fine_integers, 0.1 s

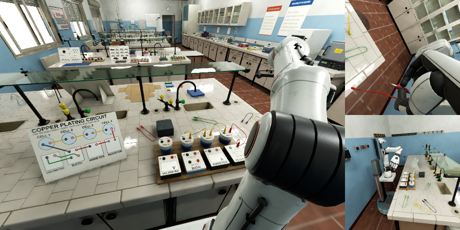R 352 -473 1272, -40 -9 -91, 17 -98 2, 0, tips 25 52 154, 26 78 157, 9 64 90, -15 61 80, -31 59 73. Base. Camera 29 137 1599, 80 -15 -59, -18 -98 0
35217,-47286,127205,30070,2581,-6433,0,2460,5201,15435,2641,7769,15653,930,6393,8969,-1451,6097,8047,-3100,5949,7300,0,0,0

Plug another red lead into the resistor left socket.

35092,-47183,127319,30046,2589,-6391,45,2523,5528,15308,2711,7318,15398,932,6393,8983,-1468,6110,8032,-3026,5947,7320,-3109,3331,2
